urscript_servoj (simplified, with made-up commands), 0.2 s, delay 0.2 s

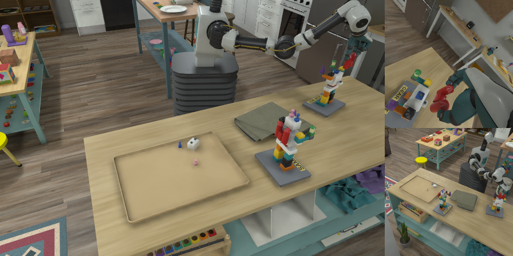R joints 89 23 53 35 -109 -37, 649 -379 314, 0 0 -100, 82 57 0, 56, tips 15 12 124, 23 83 125, 6 83 125, -10 43 56, -22 42 51. Torso joints 262. Base. Camera -150 -1565 833, 3 79 -62, 100 -4 -1
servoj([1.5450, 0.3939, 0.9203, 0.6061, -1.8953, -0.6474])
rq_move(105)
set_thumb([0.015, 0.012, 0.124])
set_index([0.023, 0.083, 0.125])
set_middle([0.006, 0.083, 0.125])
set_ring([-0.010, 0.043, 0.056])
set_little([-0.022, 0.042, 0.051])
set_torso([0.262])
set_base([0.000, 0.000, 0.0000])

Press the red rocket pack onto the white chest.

servoj([1.4364, 0.4066, 0.9949, 0.6427, -1.8570, -0.6410])
rq_move(144)
set_thumb([0.016, 0.035, 0.121])
set_index([0.022, 0.071, 0.124])
set_middle([0.007, 0.071, 0.123])
set_ring([-0.010, 0.043, 0.055])
set_little([-0.021, 0.041, 0.051])
set_base([0.000, 0.000, 0.0004])
